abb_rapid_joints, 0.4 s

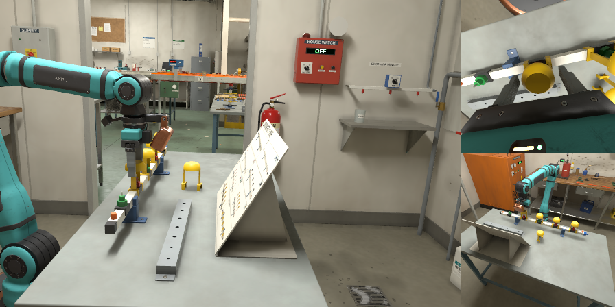R joints 1 -22 119 0 84 -12, 428 -6 130, 0 0 -100, -18 98 0, 80. Camera 865 -1007 446, -16 96 -24, 98 17 4
MoveAbsJ [1.1,-22.5,118.5,0.2,83.6,-11.5], vmax, fine, tool0;
g_MoveTo 79.9;

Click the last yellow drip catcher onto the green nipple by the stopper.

MoveAbsJ [-0.4,-22.0,113.5,0.2,88.2,-12.5], vmax, fine, tool0;
